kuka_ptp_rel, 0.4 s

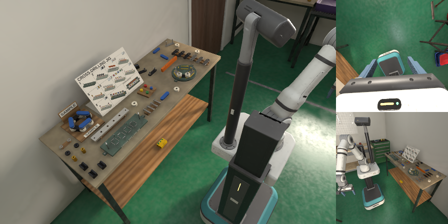R joints 26 24 112 0 43 -9, 493 -211 151, 0 0 -100, -30 -96 0, 88. Torso joints 540. Base. Camera -745 -88 1136, 48 46 -75, 63 -78 -8

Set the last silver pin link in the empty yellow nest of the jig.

PTP_REL {A1 0.00, A2 -0.09, A3 0.09, A4 0.00, A5 -0.04, A6 0.00}
SET_base({forward 80.2, left 3.4, turn_left 12.51})
